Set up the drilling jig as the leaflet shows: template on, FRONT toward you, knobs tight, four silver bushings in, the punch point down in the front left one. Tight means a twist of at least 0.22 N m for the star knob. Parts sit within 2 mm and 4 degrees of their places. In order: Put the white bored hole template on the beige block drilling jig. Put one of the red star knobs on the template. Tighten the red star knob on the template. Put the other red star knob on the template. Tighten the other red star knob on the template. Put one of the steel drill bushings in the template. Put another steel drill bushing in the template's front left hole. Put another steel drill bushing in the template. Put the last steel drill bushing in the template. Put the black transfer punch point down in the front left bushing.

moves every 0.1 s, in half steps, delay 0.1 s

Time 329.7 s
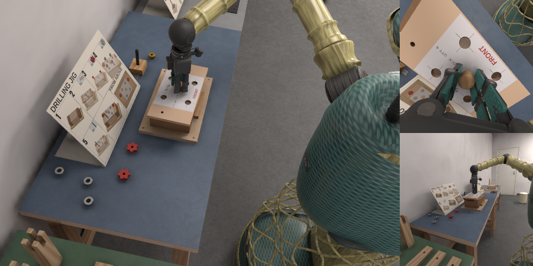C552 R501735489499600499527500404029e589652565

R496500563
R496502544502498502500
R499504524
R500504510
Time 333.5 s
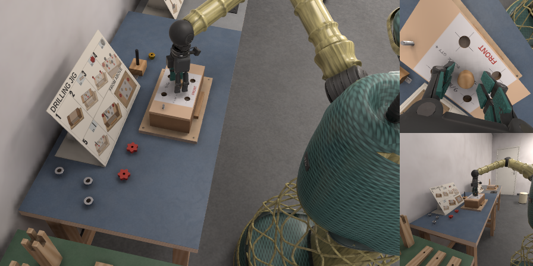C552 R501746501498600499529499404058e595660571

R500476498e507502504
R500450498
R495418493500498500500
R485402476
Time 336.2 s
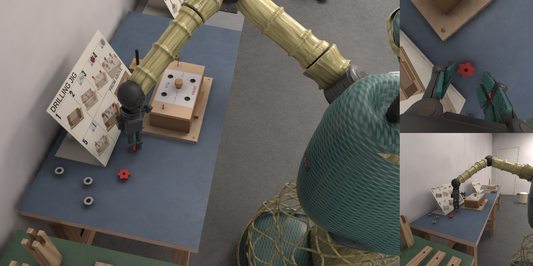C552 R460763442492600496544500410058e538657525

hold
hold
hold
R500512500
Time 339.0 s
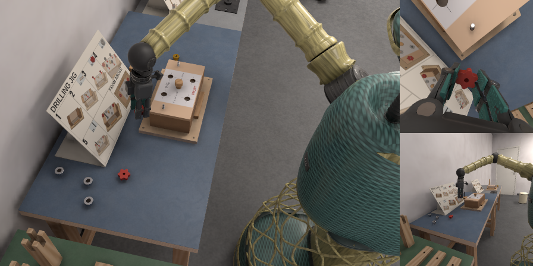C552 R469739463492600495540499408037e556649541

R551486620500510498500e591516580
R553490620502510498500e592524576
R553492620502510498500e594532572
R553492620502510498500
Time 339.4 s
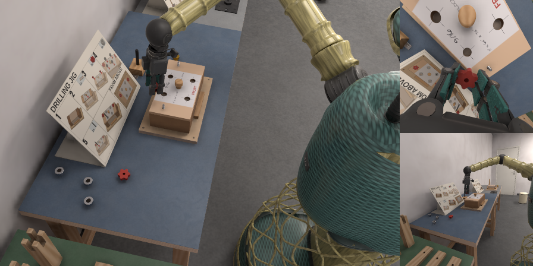C552 R480736489491599496533499406037e576652559

R551492622500510498500
R549494620500510498500
R548496615502510498500e591552551
R545502609502510498500
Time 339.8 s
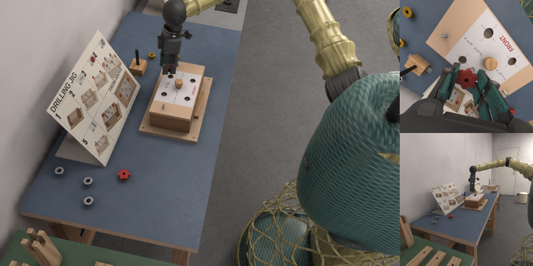C552 R491735514491599496526498403037e598660572

R538510588502508500500
R528518566502506500500
R518522539
R507520514
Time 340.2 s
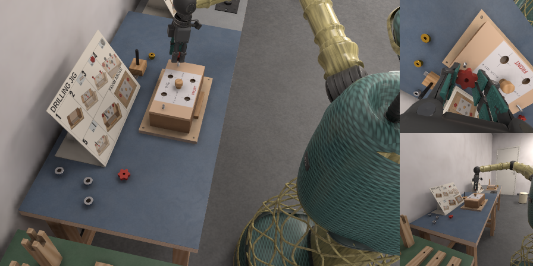C552 R498737532490599496521499402037e613671580

R502512502
hold
hold
hold
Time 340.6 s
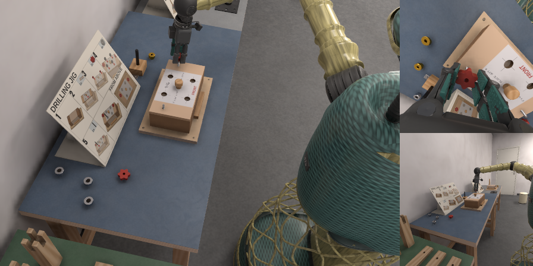C552 R499740533490599497521499402037e615673581

hold
hold
R501498496
hold
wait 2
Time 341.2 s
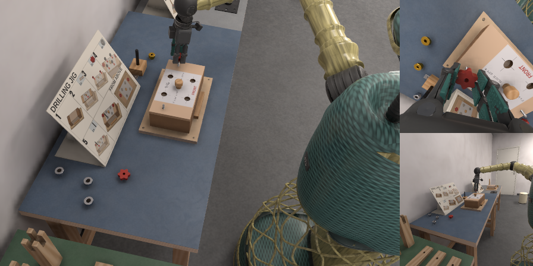C552 R499739532490599497521499402037e615673581

R500504500498500498500
R500510500
R500514498
R502516498
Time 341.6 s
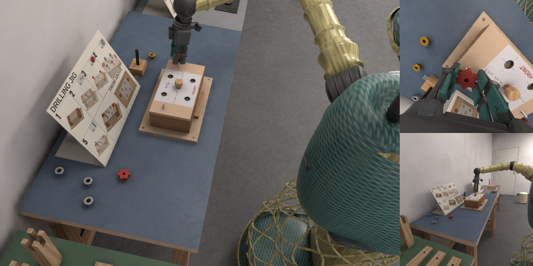C552 R499741533491600496521498402037e614673580

R502518498
R502522498
R502528500
R502532500
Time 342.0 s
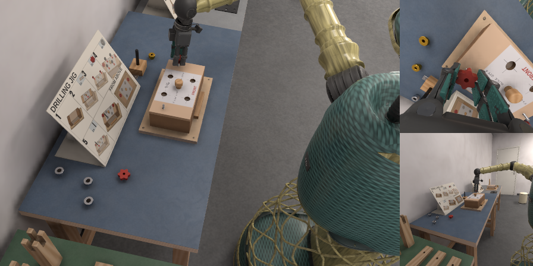C552 R499742532490599497521499402038e614673580

hold
hold
hold
hold
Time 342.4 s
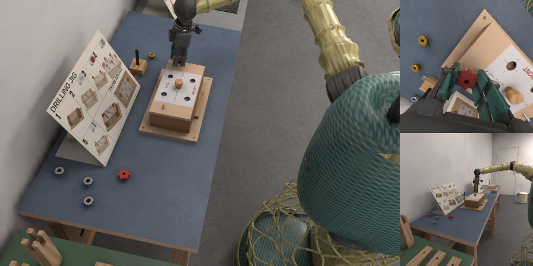C552 R499743532490599497521499402038e614673580

R502512500
R502498500
R502488500
R502478500e502502500
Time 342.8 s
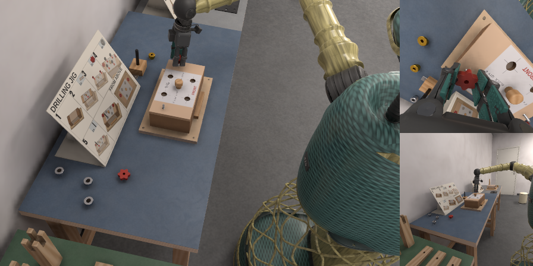C552 R499743533491600496521498402037e614673580

R500482498
R500494498
hold
hold
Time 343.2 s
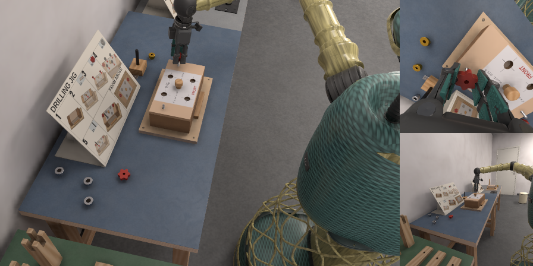C552 R499740533491600496521498402037e615673581

R502504498499500504500
R502510498499500506500
R502514500
R500512500
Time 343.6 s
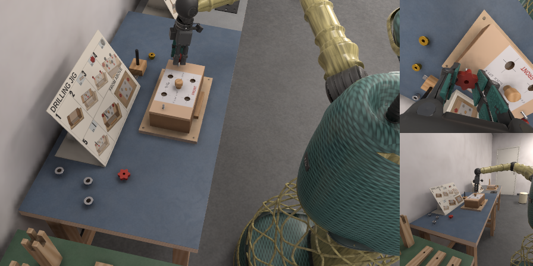C552 R499742533489599496521498402037e616675581

R500510498
R500508498
hold
hold
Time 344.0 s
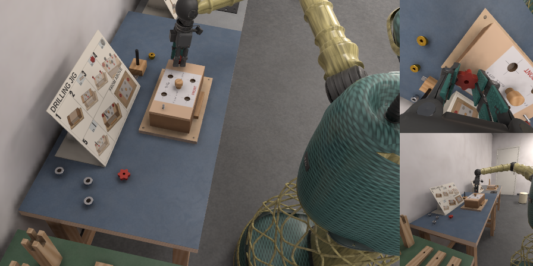C552 R499744533489599496521498402037e616675581

hold
R500506498
R500514498
R500516498
R500512498
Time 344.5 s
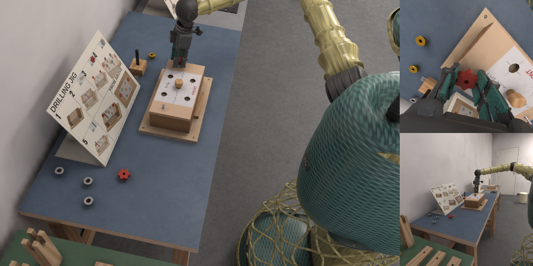C552 R499746533489599496521498402037e616676581

hold
hold
R500506498500540500500
R500506498500578500500
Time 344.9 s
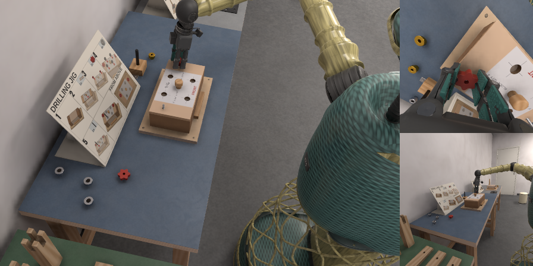C552 R499747533488599496521498402037e616676581

R500506498500592498500e487488495
R500506498498596498500
R501506496498598498500
R501506496498598498500e477482491
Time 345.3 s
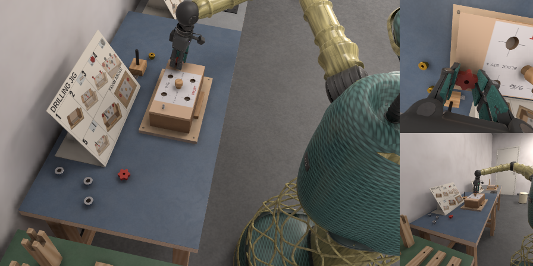C552 R499747533488599503458498409037e614673581

R501506496498598498500
R499504496498600500500
R499504496498602500500e472480488
R499504494498604500500
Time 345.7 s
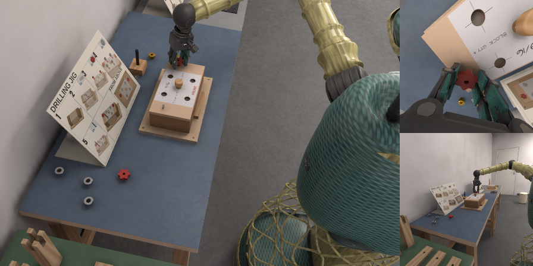C552 R499747533494599510408498460037e609668578

R499504496498604500500e474484488
R497504495498606500500
R497504495498608500500e478486489
R497504495500608502500
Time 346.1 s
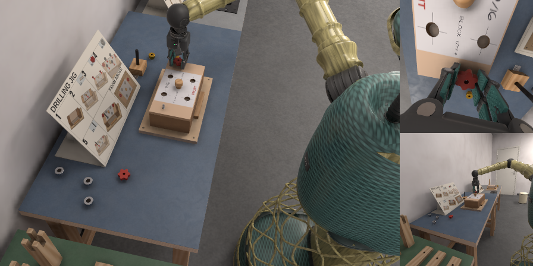C552 R500747533503599511407499537037e604664576

R495504495500610502500e489492493
R495504497500612502500
R495502497500614502500e498498500
R494502499500614502500
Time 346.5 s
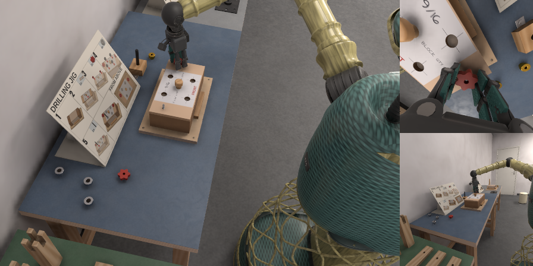C552 R500747533511599505463499593037e601661574

R494502499500612502500
R494502499502610502500e515502505
R494502501502608502500
R496502501502608502500
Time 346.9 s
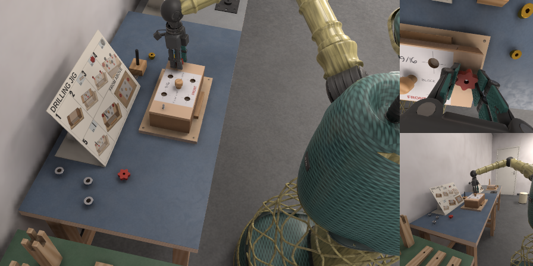C552 R500747533512599495544499590037e602661574

R496500501502608502500e523502507
R496500501502606502500
R496500501502604500500e523502507
R496500501502602500500
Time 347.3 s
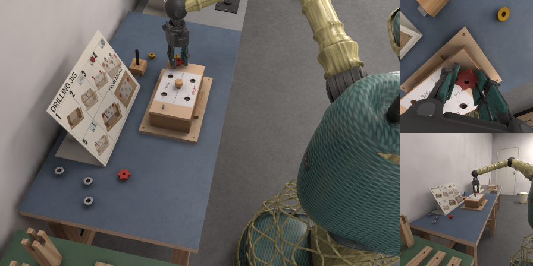C552 R500747533505599488595499531037e607661576

R498500502502600500500
R498500502502600500500e516488500
R498500500502598498500e513488499
R498500500502598498500e507464489
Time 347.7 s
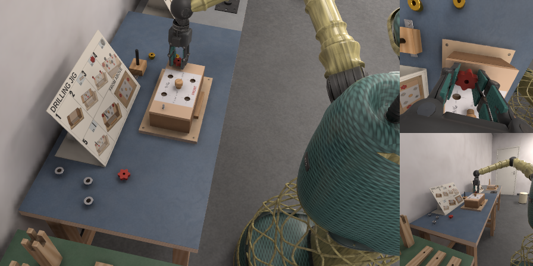C552 R499747533496599487591498458037e612660577

R500500500502572498500e500448482
R500500500500534498500
hold
hold
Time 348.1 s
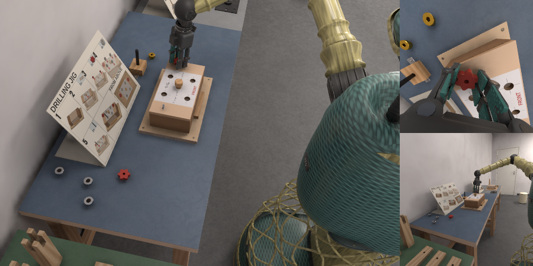C552 R499747533491599491559498419037e613654575

R500500500500500498516
hold
hold
hold
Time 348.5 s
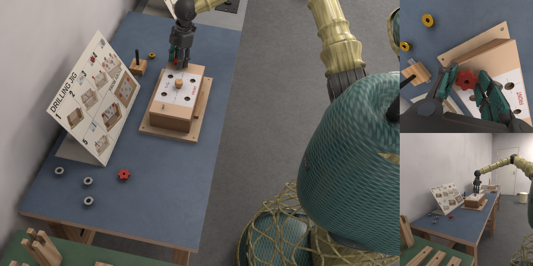C552 R499747533491599491558498419053e613654574

R500498498500490500500
R500498498500456500500
R498498500500424500500e489516504
R498498500500410498500
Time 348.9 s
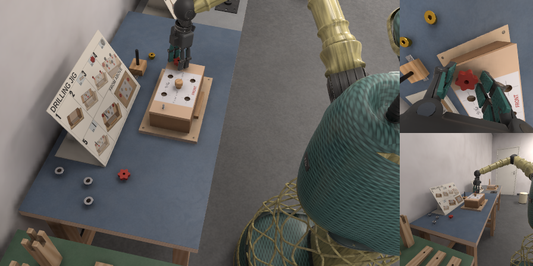C552 R499747533493599490569498428053e613654574

R498500500498406498500e479518501
R498498498498402498500
R500500498496400499500e476512497
R498498498496400499500
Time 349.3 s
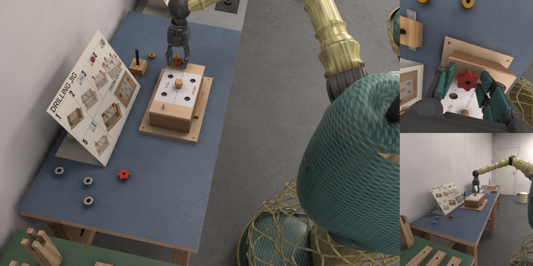C552 R499747533502599487599497490053e608657575

R500498500498398500500e473506494
R498496498498396500500
R498500498496396499500e475506494
R498500498496396499500
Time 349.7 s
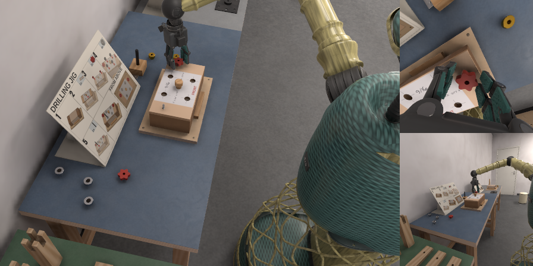C552 R499747533511599490579497562053e603658573

R500500498494394499500e480506496
R501496496494392499500
R501498496494392499500e488506497
R501498496494390501500
